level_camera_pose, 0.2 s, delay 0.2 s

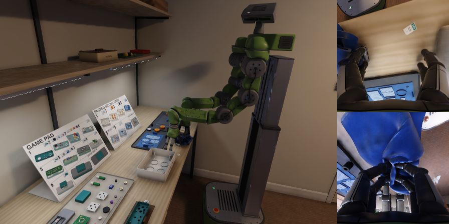R 119 687 1297, -12 97 -21, 86 0 -51, 1, tips 18 -7 145, 18 10 145, -18 8 145, -18 -8 145. L 57 706 1194, 1 100 2, -50 2 -86, 125, tips 18 71 147, 18 -70 147, -18 -70 147, -18 71 147. Base. Camera 730, 1 35 94, 100 -3 0
R530672574488597479586500449001t500500500i500500500m500500500r500500500 L514676549501600502450502414125t500500500i500500500m500500500r500500500 B500500500

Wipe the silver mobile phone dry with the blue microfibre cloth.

R533673580488597479586500450000t500526482i500463474m500463474r500537473 L514678548500600500450500414109i500508502m500503501r500499500
